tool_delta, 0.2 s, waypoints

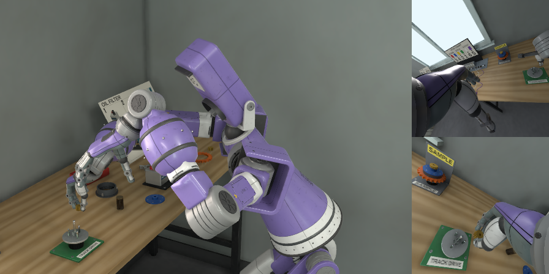R -395 794 1437, 0 100 0, -76 0 65, 17, tips 14 29 124, 24 60 125, 6 62 125, -10 43 56. L -238 553 1138, 0 100 0, 100 0 6, 96, tips 15 12 123, 21 -106 124, 4 -106 125, -13 -107 122. Base. Camera 933, 0 36 93, 100 -1 0

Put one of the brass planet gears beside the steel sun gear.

R507497544500500500485t501516496i499493498m500492497r500500500 L500500500500500500500 B500500500
